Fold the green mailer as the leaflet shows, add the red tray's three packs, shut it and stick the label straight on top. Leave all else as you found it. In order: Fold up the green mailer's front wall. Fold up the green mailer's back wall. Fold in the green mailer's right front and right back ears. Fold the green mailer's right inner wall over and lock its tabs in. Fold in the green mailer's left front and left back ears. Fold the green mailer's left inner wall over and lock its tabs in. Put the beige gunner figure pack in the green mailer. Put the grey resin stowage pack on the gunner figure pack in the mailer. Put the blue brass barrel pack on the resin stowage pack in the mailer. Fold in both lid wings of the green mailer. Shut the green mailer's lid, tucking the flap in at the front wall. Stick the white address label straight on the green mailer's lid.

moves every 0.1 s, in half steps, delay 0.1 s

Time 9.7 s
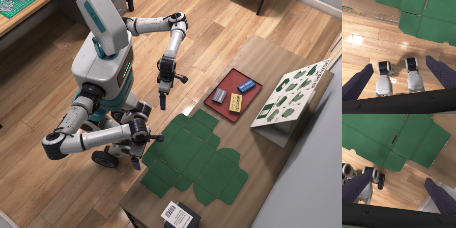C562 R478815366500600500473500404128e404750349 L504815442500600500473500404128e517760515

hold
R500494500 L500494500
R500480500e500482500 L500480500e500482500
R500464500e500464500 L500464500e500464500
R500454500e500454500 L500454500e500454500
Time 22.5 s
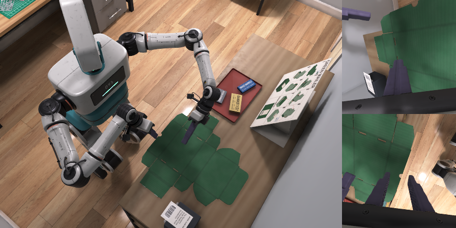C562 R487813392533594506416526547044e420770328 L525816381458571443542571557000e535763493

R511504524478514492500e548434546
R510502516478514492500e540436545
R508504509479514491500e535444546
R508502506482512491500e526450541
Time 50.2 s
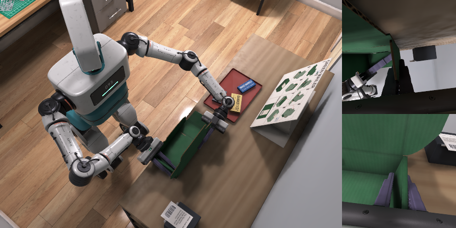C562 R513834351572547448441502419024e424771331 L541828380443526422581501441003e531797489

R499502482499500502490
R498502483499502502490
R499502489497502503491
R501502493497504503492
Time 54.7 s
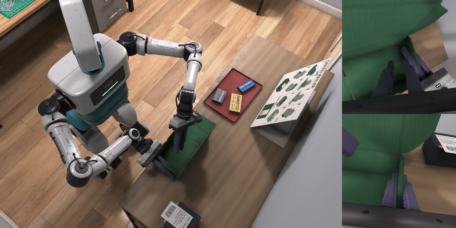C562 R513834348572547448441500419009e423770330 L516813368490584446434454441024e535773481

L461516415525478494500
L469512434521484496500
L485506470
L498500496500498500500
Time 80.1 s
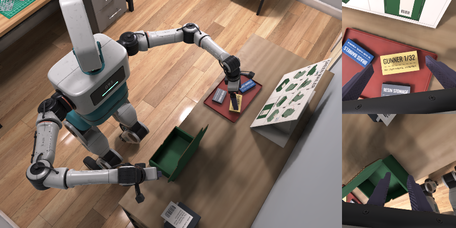C562 R492807340532590529406533498040e396753323 L597823449530595494478500402127e533774513

R500500500 L506556499
L503538500
L500530500
L499526502
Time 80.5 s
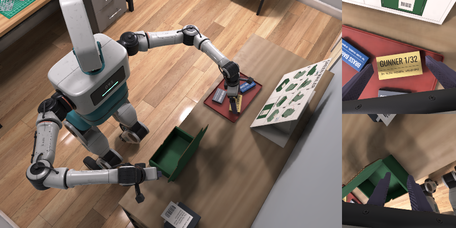C562 R492807340532590529406533498040e396753323 L598834448530595494478500402127e533777513

L499518502
L500506500499500502500
hold
hold
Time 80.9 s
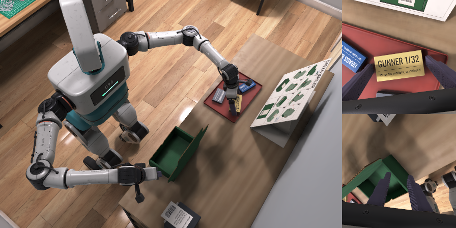C562 R492807340532590529406534498040e396753323 L598838449530595493478500402127e532779513

L500500500500500500497
hold
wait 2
L500500500500500500497
L500500500500500500497
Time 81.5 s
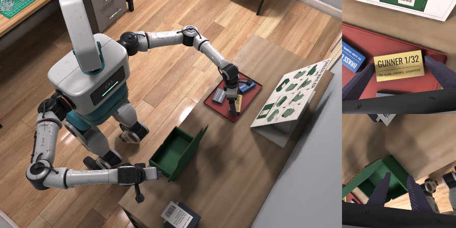C562 R492807340532590529406534498040e396753323 L598838449530595493478500402121e532779513

L500500500500500500497
L500500500500500500497
L500500500500500500497
L500500500500500500497
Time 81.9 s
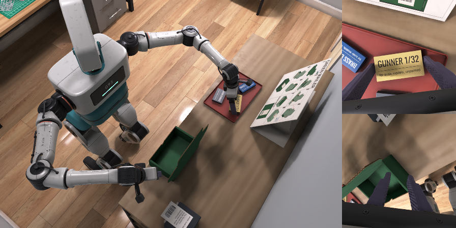C562 R492807340532590529406534498040e396753323 L598838449530595493478500402118e532779513

L500500500500500500497
L500500500500500500497
L500500500500500500497
L500500500500500500497
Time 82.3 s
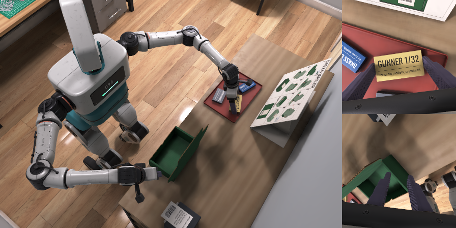C562 R492807340532590529406534498040e396753323 L598838449530595493478500402110e532779513

L500500500500500500497
hold
L500492500500500500497
L500460500500500500497
L497426497500500500497
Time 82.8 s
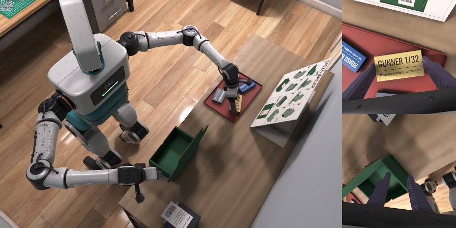C562 R492807340532590529406533498040e396753323 L598836449530595493478500402109e532779513

L476420488500502500497e502466501
L449432477500504500497
L422448466500508500500
L401460454500510500497
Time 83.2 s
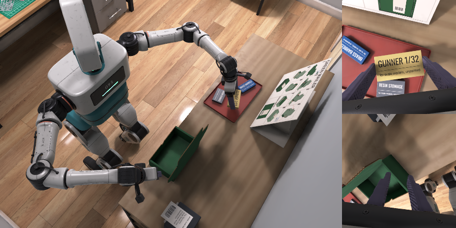C562 R492807340532590529406533498040e396753323 L590820445530595492476500403109e533773513

L396470444502512501500
L396476437502512501500
L400484430500512503500
L402492424499512502500
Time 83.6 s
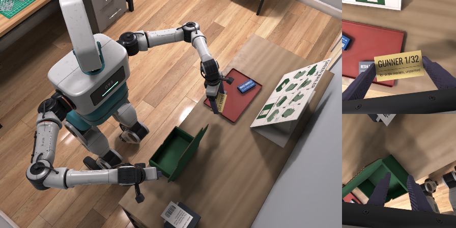C562 R492807340532590529406533498040e396753323 L567814433530595490468500405109e533770511

L406498419500514500500
L408500416502514501500
L410500414500514503500
L410500414499514502500
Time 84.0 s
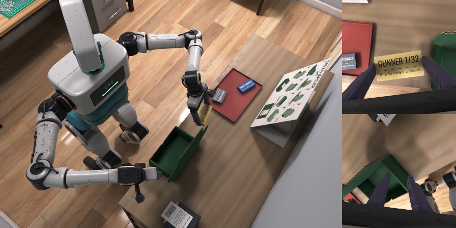C562 R492807340531590529406533498040e396753323 L547813415528595488458501409109e535770497

L417502412499512502500
L425502411499512502500
L436502410500512500500
L445504409500512500500
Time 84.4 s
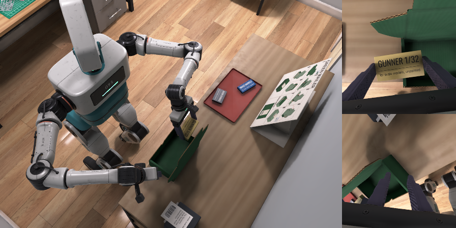C562 R492807340531590529406533498040e396753323 L529813396527595485450501413109e534768477

L452506410497512500500
L460514416497510500500
L474540446
L489570476500504500500
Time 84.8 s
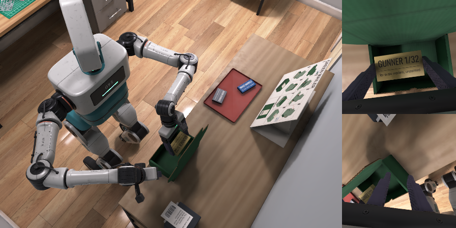C562 R492807340532590529406533498040e396753323 L519816377525595483444501417109e528768459

L498586493
L498586499
L499566502497500500500
L502540501
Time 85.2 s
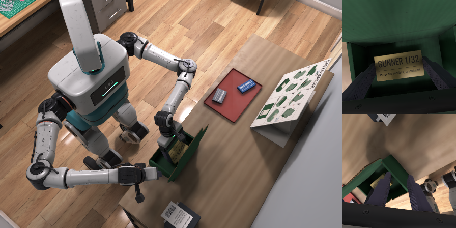C562 R492807340532590529406534498040e396753323 L518835376525595483443500418109e527777457

L502518501
hold
hold
hold
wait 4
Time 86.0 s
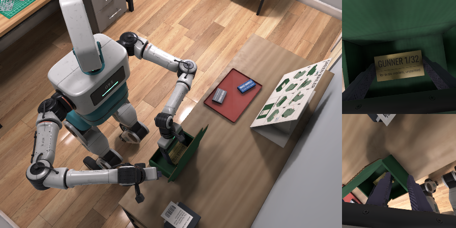C562 R492807340532590529406533498040e396753323 L518837376525595482443500418109e527779458

L500500500500500500514
hold
hold
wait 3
L499476502
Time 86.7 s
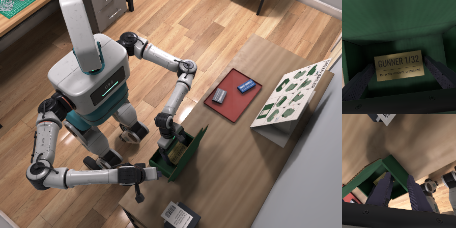C562 R492807340532590529406534498040e396753323 L518837376525595482443500418123e527779458

L497434503
L497408507
L499408514
L517430537500498500500
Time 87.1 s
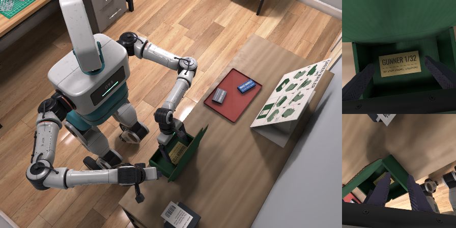C562 R492807340532590529406534498040e396753323 L518823377525595482443500418123e528770458

L544458566500496500500
L565482588502494501500
L570492598502494501500
L571496600501494498500
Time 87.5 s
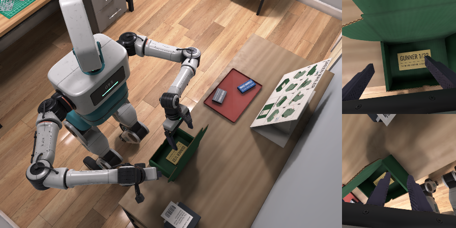C562 R492807340532590529406534498040e396753323 L526815390525595483445499417123e532768471

L571498600501494498500
L573500600502494501500
L573500600502494501500
L572500599
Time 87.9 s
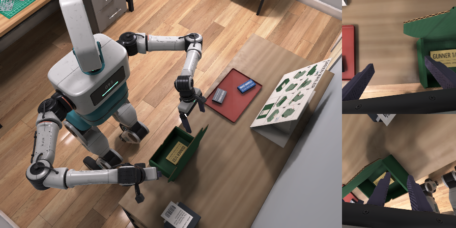C562 R492807340532590529406534498040e396753323 L542814412526595484448500414123e535769494

L570502598501494498500
L569506596
L567510592502494501500
L563516587500494500500
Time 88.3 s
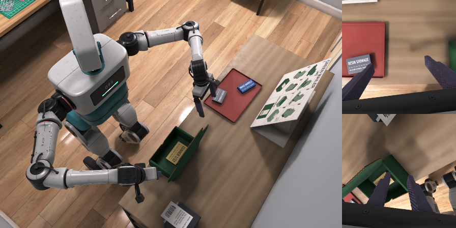C562 R492807340532590529406534498040e396753323 L560815436527595485452500413123e531771519

L560522582501494498500
L558526580501494498500
L557530576
L542524559500496500500
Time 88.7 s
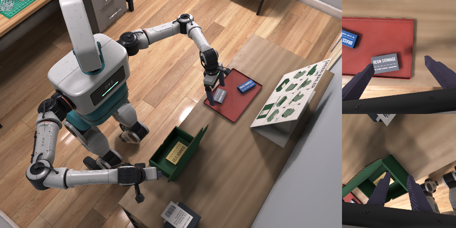C562 R492807340532590529406534498040e396753323 L571819452527595486455500411123e526773529

L520512529
hold
hold
hold
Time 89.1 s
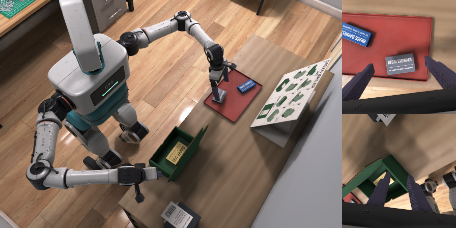C562 R492807340532590529406534498040e396753323 L577822460527595486456500410123e523773534

hold
hold
L500500497
hold
hold
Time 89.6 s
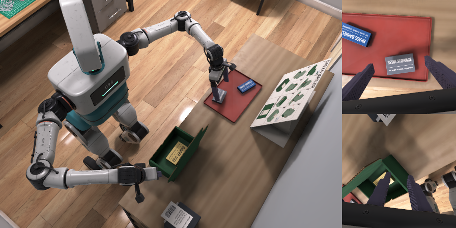C562 R492807340532590529406534498040e396753323 L577822459528595486456500410123e524773533

hold
L499538502500500500497
L499574502
L500574500
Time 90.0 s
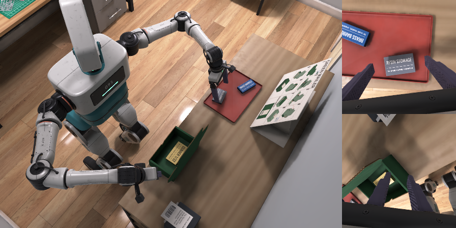C562 R492807340532590529406534498040e396753323 L577830460527595487457500410120e523775534

L500550500500500500497
L500526500
L500508500500500500497
hold
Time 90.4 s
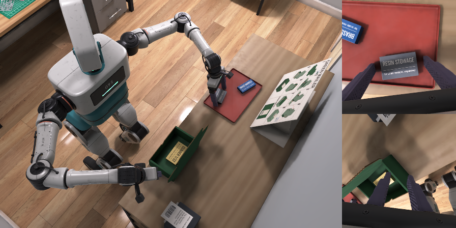C562 R492807340532590529406534498040e396753323 L577837459527595487456500410114e523777534

L500498500500500500497
hold
L500500500500500500497
hold
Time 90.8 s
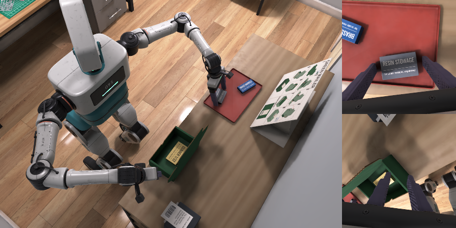C562 R492807340532590529406534498040e396753323 L577837460527595487457500410108e523777534

L500500500500500500497
hold
L500500500500500500497
hold
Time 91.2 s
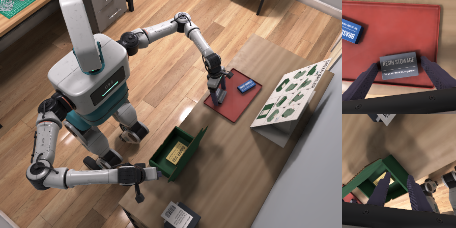C562 R492807340532590529406534498040e396753323 L577837460527595487457500410102e523777534

L500500500500500500497
hold
L500500500500500500497
hold
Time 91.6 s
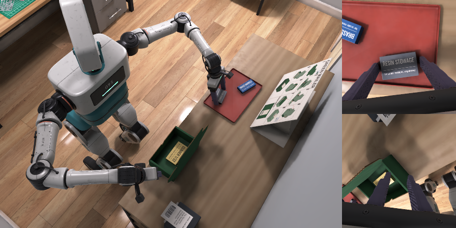C562 R492807340532590529406533498040e396753323 L577837460527595487457500410096e523777534

L500500500500500500497
hold
L500500500500500500497
hold
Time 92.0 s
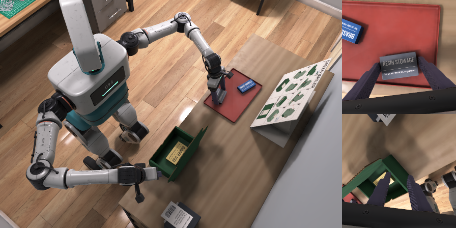C562 R492807340532590529406534498040e396753323 L577837460527595487457500410090e523777534

L500500500500500500497
hold
L500500500500500500497
hold
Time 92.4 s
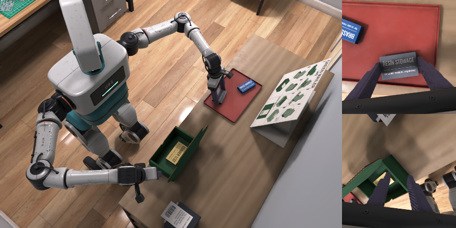C562 R492807340532590529406534498040e396753323 L577837460527595487457500410085e523777534

L500500500500500500497
hold
L500494500500500500497
L500460500500500500497
L498426496500500500497
L485420477500500500497e511480486
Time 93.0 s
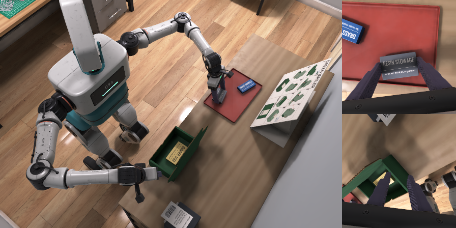C562 R492807340532590529406533498040e396753323 L577834460527595487457500410084e523776534

L470430455500502500500
L451444430501504498497
L438456411500506500500
L434468403500506500500
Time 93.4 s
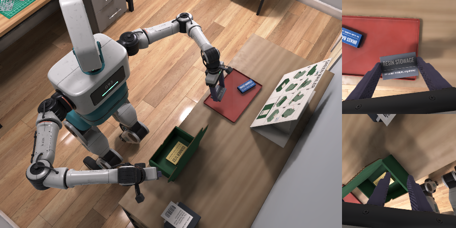C562 R492807340532590529406533498040e396753323 L570818450528595486455500411084e527772528

L433478402500506500500
L429488400500506500500
L429496400499506502500e521490407
L431498398499506502500e515486404
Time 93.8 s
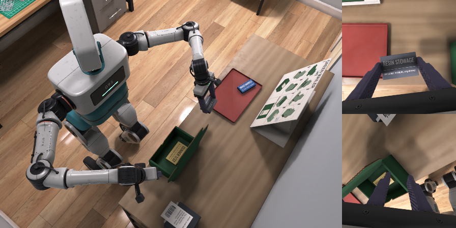C562 R492807340531590529406533498040e396753323 L555813429528595485451501413084e533771510

L429500400500506500500
L429502400500506500500
L431500401499506502500
L433500405499506502500
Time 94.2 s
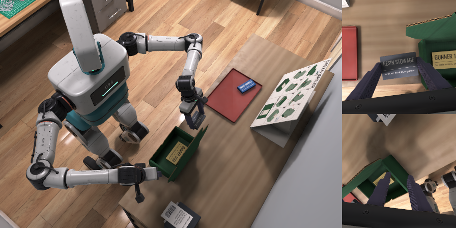C562 R492807340531590529406533498040e396753323 L540813407527595485448501415084e535769488

L436504410498506499500
L439504413498506499500
L443508418
L455524435497504500500
